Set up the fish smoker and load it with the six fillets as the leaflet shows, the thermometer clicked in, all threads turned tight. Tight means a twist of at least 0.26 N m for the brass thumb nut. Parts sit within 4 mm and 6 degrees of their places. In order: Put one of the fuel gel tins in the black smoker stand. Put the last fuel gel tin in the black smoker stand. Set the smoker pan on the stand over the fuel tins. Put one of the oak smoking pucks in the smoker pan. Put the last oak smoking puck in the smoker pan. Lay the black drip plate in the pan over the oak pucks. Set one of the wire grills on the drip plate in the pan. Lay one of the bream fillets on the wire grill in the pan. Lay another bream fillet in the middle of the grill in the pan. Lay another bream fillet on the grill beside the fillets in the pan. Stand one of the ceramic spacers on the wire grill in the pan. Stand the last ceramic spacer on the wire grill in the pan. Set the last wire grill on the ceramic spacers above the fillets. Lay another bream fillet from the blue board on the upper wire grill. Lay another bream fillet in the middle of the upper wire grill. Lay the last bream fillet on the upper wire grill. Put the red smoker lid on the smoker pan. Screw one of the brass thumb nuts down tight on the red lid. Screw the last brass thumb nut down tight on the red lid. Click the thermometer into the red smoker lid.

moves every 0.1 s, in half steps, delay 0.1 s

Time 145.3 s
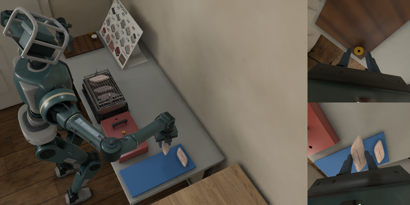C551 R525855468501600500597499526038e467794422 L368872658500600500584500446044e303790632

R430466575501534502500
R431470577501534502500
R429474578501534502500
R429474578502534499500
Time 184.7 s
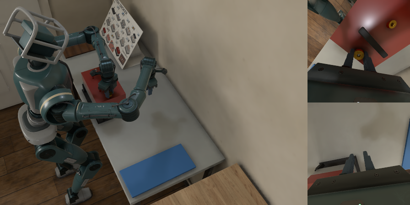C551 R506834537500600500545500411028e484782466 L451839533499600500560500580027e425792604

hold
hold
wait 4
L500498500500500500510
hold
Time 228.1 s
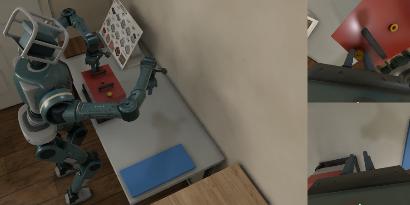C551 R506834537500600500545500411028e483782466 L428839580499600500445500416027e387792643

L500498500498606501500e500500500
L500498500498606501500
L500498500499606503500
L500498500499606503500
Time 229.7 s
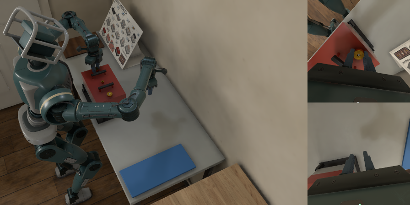C551 R506834537500600500545500411028e483782466 L428839580499600500549500587027e388796643

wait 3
L500496500
hold
hold
L500496500500500500510
hold
hold
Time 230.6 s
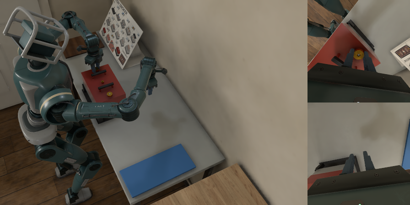C551 R506834537500600500545500411028e483782466 L428838580500600500551500586032e388796643

hold
L500500500501476502500
L500500500500434500500
L500500500500406500500e498490501
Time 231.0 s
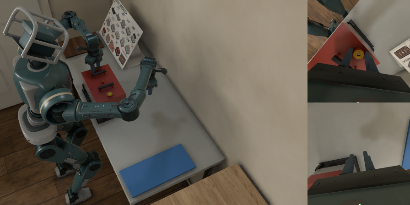C551 R505834537500600500545500411028e483782466 L428838580499600500544500590037e388796642

L500500500500398500500
L500500500500398500500
L500502500500398500500
L500500500502396499500
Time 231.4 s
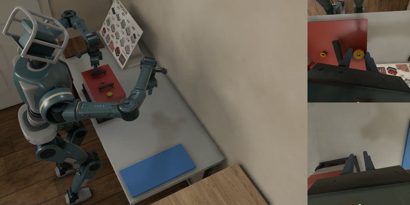C551 R505834537500600500545500411028e484781466 L428838580499600500472500596037e388795643

L500500500502396499500e502492499
L500500500500396500500
L500498500500396500500
L500498500500396500500
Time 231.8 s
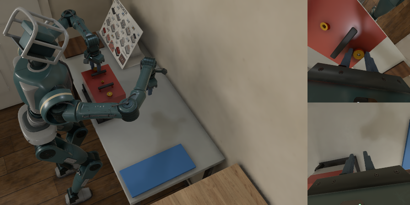C551 R505834537500600500545500411028e483782466 L428838580499600500412499548037e388794643

L500500500500396500500e500490500
L500502500500398500500
L500500500500398500500
L500500500500396500500
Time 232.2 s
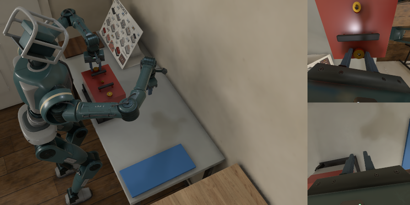C551 R506834537500600500545500411028e483782466 L428838580499600500404499472037e387792643

L500500500502396499500
L500500500503396501500e502488499
L500500500500396500500
L500500500500398500500
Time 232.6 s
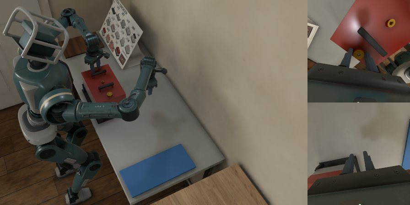C551 R505834537500600500545500411028e483782466 L428838580499600501453500412037e388791643

L500500500500398500500
L500500500500396500500
L500500500500396500500e498492501
L500500500500398500500
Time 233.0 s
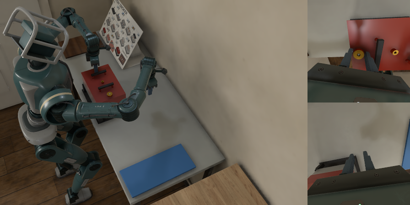C551 R506834537500600500545500411028e483782466 L428838580499600500529501404037e387791643

L500498500500398500500
L500500500500396500500
L500500500502396499500e498486501
L500500500502414499500
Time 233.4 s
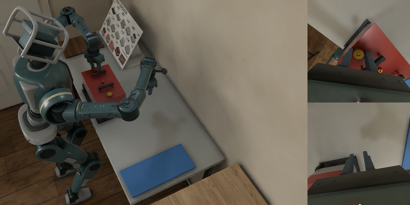C551 R506834537500600500545500411028e484782466 L428838580499600500588501453037e387789643

L500500500500442500500
L500502500500468500500
hold
hold
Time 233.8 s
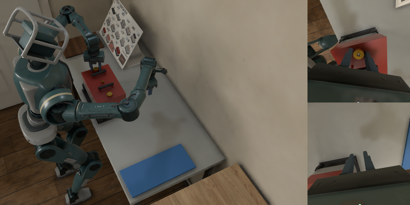C551 R505834537500600500545500411028e483782466 L428838580499600500600501499037e387788643

hold
L500500500500500500463
hold
hold
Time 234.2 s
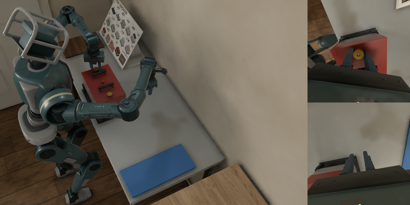C551 R505834537500600500545500411028e483782466 L428838580499600500600501500030e387788643

hold
L500500500500524500500
L500500500500568500500
L500500500498596501500
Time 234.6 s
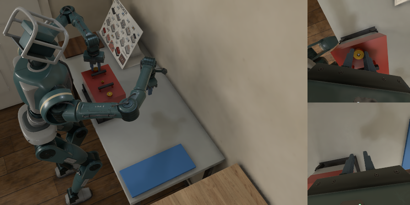C551 R505834537500600500545500411028e483782466 L428838580499600500599501485029e387788643

L500500500498604501500
L500500500500606500500
L500500500500606500500e500500500
L500500500498606501500
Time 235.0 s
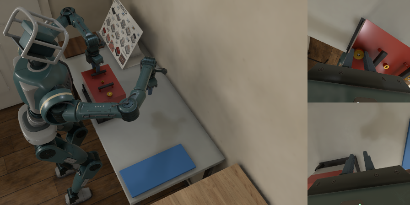C551 R505834537500600500545500411028e483782466 L428838580499600500559501419029e387790643

L500500500498606501500
L500500500498606501500
L500500500498606501500
L500500500498606501500e500504500
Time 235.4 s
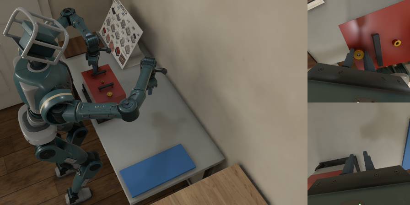C551 R505834537500600500545500411028e483782466 L428838580499600501483500402029e387791643

L500500500498606501500
L500500500499606503500
L500500500499606503500
L500500500498606501500
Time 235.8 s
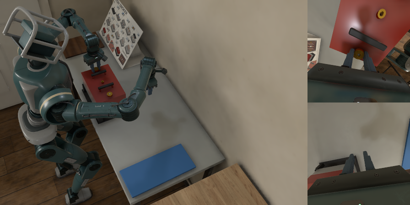C551 R505834537500600500545500411028e483782466 L428839580499600501417500444029e388792643

L500500500499606503500e501500502
L500500500499606503500
L500500500499606503500
L500498500501606502500
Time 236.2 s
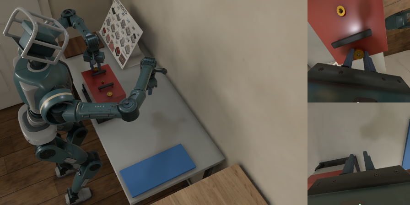C551 R505834537500600500545500411028e483782466 L428839580499600500402499521029e387793643

L500498500500606500500
L500498500500606500500
L500498500501606502500e501498502
L500498500501606502500
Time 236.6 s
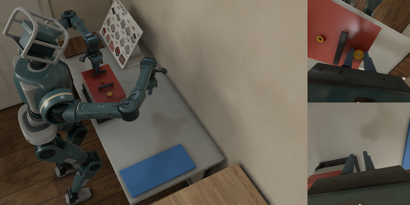C551 R506834537500600500545500411028e483782466 L428839580499600500448500585029e388795643

L500498500500606500500
L500498500500606500500
L500498500498606501500
L500498500498582501500
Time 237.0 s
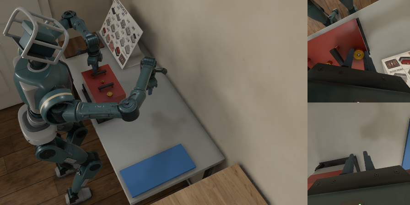C551 R506834537500600500545500411028e483782466 L428839580499600500525500597029e388796643

L500498500500538500500
L500498500500510500500
hold
hold
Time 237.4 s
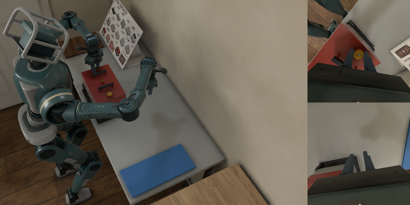C551 R506834537500600500545500411028e483782466 L428839580499600500551500586029e388796643

L500498500500500500510
L500498500500500500509
hold
hold
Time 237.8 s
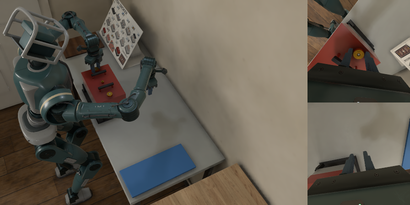C551 R505834537500600500545500411028e483782466 L428838580499600500551500586038e388796643

L500500500500476500500e497492503
L500500500500434500500
L500500500500406500500
L500502500500398500500
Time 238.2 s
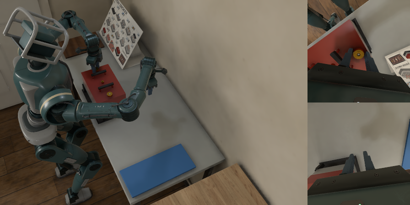C551 R505834537500600500545500411028e483782466 L428838580499600500520500598038e388795643

L500500500500396500500
L500500500500396500500e498492501
L500500500500396500500
L500500500500398500500
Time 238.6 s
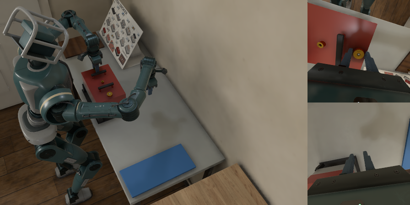C551 R506834537500600500545500411028e483782466 L428838580499600500445500584038e388795643

L500502500500396500500
L500500500502396499500e502492499
L500500500503398501500
L500498500500398500500
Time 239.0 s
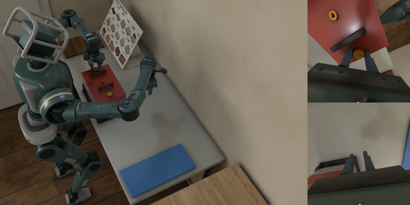C551 R505834537500600500545500411028e483782466 L428839580499600501402499520038e388794643

L500500500500396500500
L500500500500396500500e499492503
L500500500500396500500
L500500500500396500500
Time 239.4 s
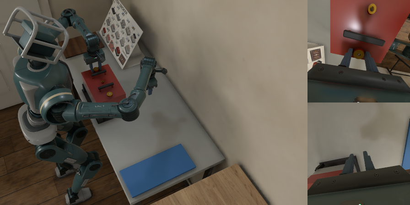C551 R506834537500600500545500411028e483782466 L428838580499600500417499445038e388793643

L500500500502398499500
L500500500502396499500e500490500
L500500500500396500500
L500500500500398500500
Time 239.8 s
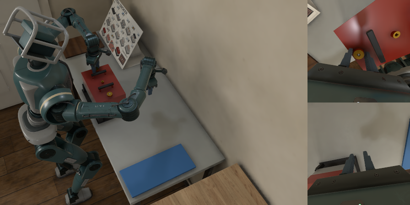C551 R506834537500600500545500411028e483782466 L428838580499600501480500402038e387791643

L500500500500396500500
L500500500500396500500e496488501
L500500500500396500500
L500498500500396500500
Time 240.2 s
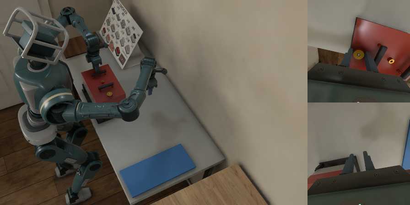C551 R505834537500600500545500411028e483782466 L428839580499600500555501417038e387790643

L500498500500398500500
L500500500502396499500
L500500500502412499500
L500502500500442500500
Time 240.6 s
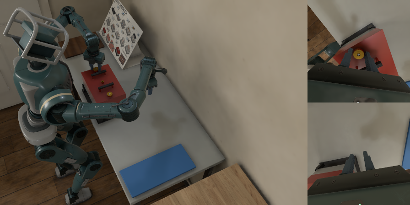C551 R505834537500600500545500411028e483782466 L428838580499600501598501479038e387789643

L500502500500470500500
L500502500500488500500
hold
L500500500
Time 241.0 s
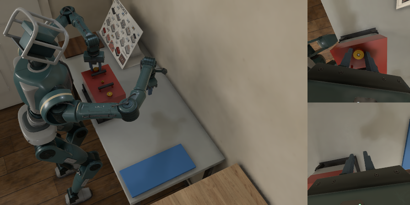C551 R505834537500600500545500411028e483782466 L428839580499600500600501500038e387788643

L500500500500500500463
hold
hold
hold
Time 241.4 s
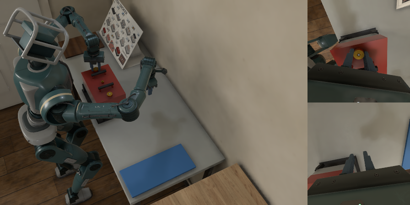C551 R505834537500600500545500411028e483782466 L428839580499600500600501500029e387788643

L500500500500524500500
L500500500500568500500e500496500
L500500500498598501500
L500500500498604501500
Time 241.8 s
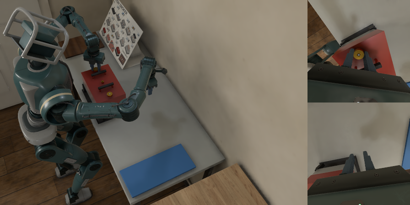C551 R506834537500600500545500411028e483782466 L428839580499600501594501467029e387788643

L500500500498604501500
L500500500498606501500
L500500500500606500500
L500500500500606500500
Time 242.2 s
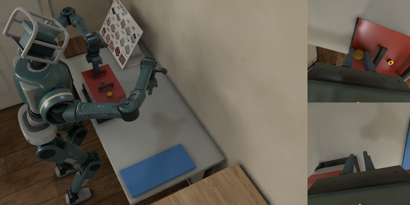C551 R505834537500600500545500411028e483782466 L428839580499600500542501409029e387790643

L500500500498606501500e498498501
L500500500498606501500
L500500500498606501500
L500500500498606501500
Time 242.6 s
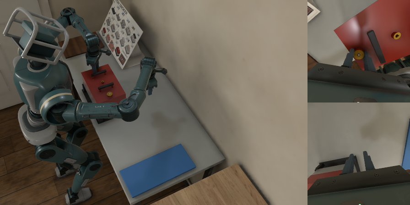C551 R505834537500600500545500411028e483782466 L428839580499600501464500407029e387791643

L500498500498606501500
L500498500499606503500
L500498500499606503500
L500498500498606501500e498500501
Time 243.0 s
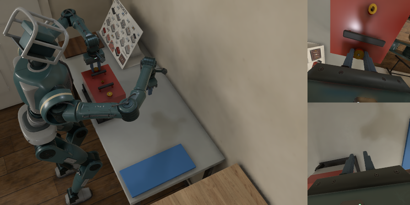C551 R506834537500600500545500411028e483782466 L428839580499600501408500462029e388793643

L500498500498606501500
L500498500499606503500
L500498500499606503500
L500498500499606503500
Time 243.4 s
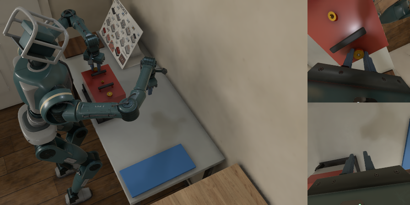C551 R505834537500600500545500411028e483782466 L428839580500600500408500540029e387794643

L500498500501606502500e501500502
L500498500500606500500
L500498500500606500500
L500498500500606500500
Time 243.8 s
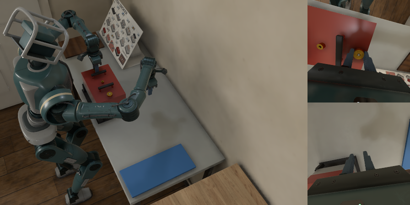C551 R506834537500600500545500411028e483782466 L428839580499600500466500594029e388795643

L500498500500606500500
L500498500500606500500e500498500
L500498500500582500500
L500498500501540502500
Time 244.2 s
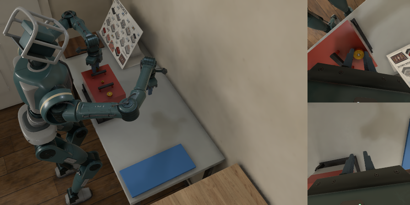C551 R506834537500600500545500411028e483782466 L428839580499600500542500591029e388796643

hold
hold
L500498500500500500510
L500498500500500500508
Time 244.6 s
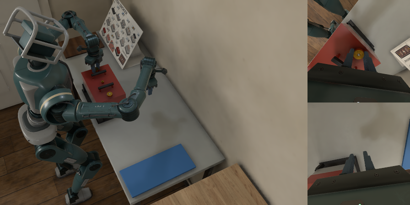C551 R506834537500600500545500411028e483782466 L428839580499600500551500586030e388796643

hold
hold
L500500500500492500500
L500500500500456500500
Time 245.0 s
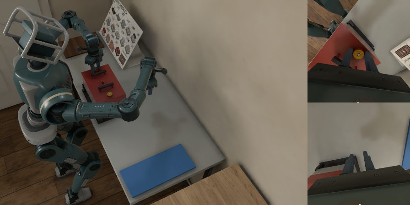C551 R506834537500600500545500411028e483782466 L428839580499600500550500587037e388795643

L500500500500418500500
L500500500500400500500
L500500500500398500500e498490501
L500500500500398500500
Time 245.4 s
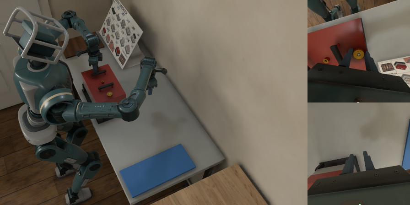C551 R506834537500600500545500411028e483782466 L428839580499600500491500600037e388796643

L500500500502398499500
L498502501502398499500
L500500500500398500500
L500500500500396500500e500492500
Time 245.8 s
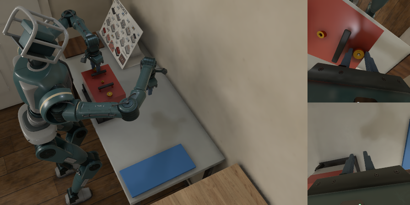C551 R506834537500600500545500411028e484781466 L428839580499600500424499565037e388794643

L500500500500396500500
L500500500500398500500
L500500500500398500500
L500500500500398500500
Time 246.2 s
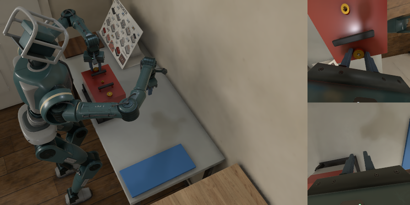C551 R505834537500600500545500411028e483782466 L428839580499600500400499493037e387793643

L500500500500396500500e502490499
L500500500500396500500
L500500500501398502500
L500500500501398502500
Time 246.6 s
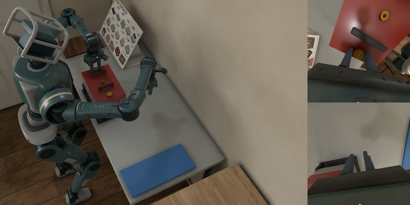C551 R506834537500600500545500411028e483781466 L428839580499600500435499424037e387792643

Re499500498 L500500500502398499500e500490500
L500500500502398499500
L500498500500396500500
L500498500500396500500
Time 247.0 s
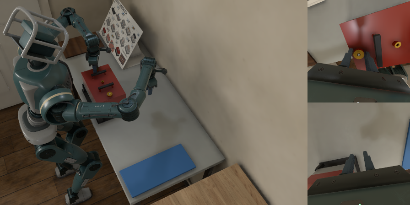C551 R505834537500600500545500411028e483782466 L427839580499600500507500400037e387791643

L500500500500398500500
L500500500500398500500e496488501
L500500500502396499500
L500500500502396499500
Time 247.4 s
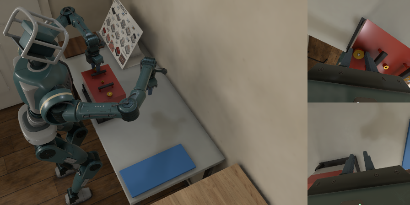C551 R505834537500600500545500411028e483782466 L427839580499600500575501434037e387789643

L502500499500404500500
L500502500500428500500
L500502500500456500500
L500500500500480500500
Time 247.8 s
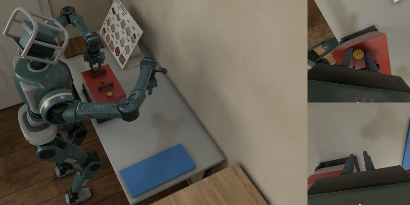C551 R506834537500600500545500411028e483782466 L428839580499600500600501490037e387788643

L500500500500494500500
hold
L500500500500500500463
hold
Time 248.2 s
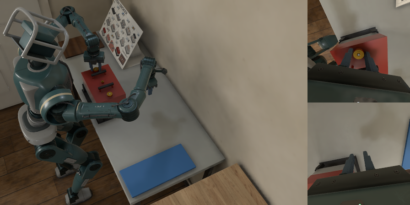C551 R505834537500600500545500411028e483782466 L428839580499600500600501496035e387788643

hold
hold
L500500500500508500500
L500500500500544500500
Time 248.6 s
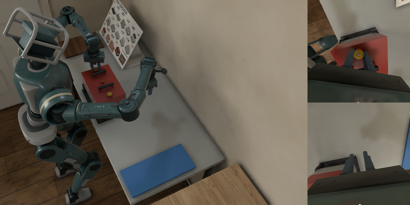C551 R505834537500600500545500411028e483782466 L428839580499600500600501496027e387788643

L500500500500582500500
L500500500500598500500e502504499
L500500500498600501500
L500500500498602501500
